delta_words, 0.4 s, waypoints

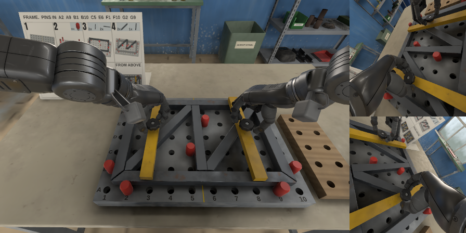R 191 335 279, 0 100 -1, -66 0 75, 40, tips 15 19 124, 24 74 125, 7 74 125, -10 40 66, -21 39 59. L -58 337 280, -1 100 0, -70 0 -72, 39, tips 15 -20 124, 24 -74 125, 6 -74 125, -10 -40 66, -21 -39 59. Base. Head 0 41. Camera 442, 0 74 67, 100 0 0

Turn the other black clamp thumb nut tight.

R right 0 ccw 38 open 1t499500500i500499500m500500500r500500500l500501499 L away 1 ccw 39 close 1t500500500i500501500m500500500r500500499l501500499 B500500500 E501500
